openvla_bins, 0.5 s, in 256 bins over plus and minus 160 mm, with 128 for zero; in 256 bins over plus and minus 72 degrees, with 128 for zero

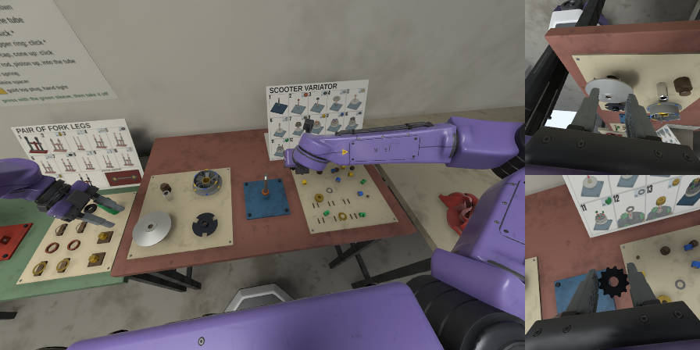R 107 -45 613, -4 4 100, 100 -5 4, 44. L -441 122 536, 57 55 61, 12 -79 60, 40. Base. Head -9 53. Camera 605, 0 -61 -80

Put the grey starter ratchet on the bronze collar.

67 143 93 128 128 128 92 128 128 128 128 128 128 110 128 128 128 128 128
